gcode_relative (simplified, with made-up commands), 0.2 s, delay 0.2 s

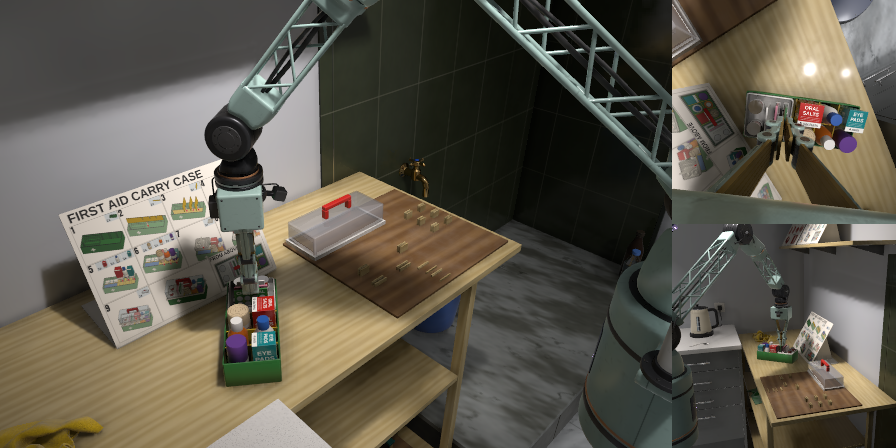R 691 499 124, 0 0 -100, -81 59 0, 3. Camera -123 1015 847, 62 -58 -52, -69 -73 0

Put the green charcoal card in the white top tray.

G91 G1 X0.0 Y0.0 Z0.0 A0.0 B0.0 C0.0 S17.9
